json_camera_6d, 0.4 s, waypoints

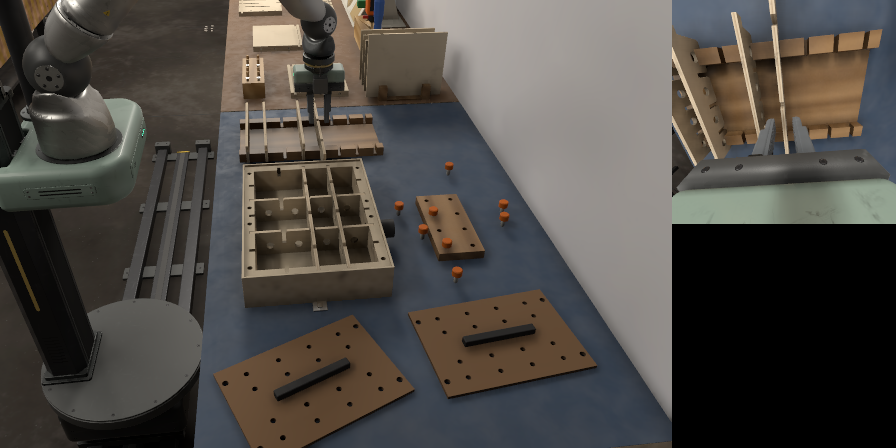R -40 -249 1358, -2 80 60, 99 -6 10, 24. Base. Camera 1458, 1 -80 -60
{"arm": {"position": [-0.040, -0.249, 1.358], "rotation": [-0.119, -0.599, 0.792, 0.993, -0.059, 0.105], "gripper": 0.024}, "base": [0.000, 0.000, 0.000]}

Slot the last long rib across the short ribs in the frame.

{"arm": {"position": [-0.041, -0.212, 1.386], "rotation": [-0.120, -0.600, 0.791, 0.993, -0.060, 0.105], "gripper": 0.024}, "base": [0.000, 0.000, 0.000]}
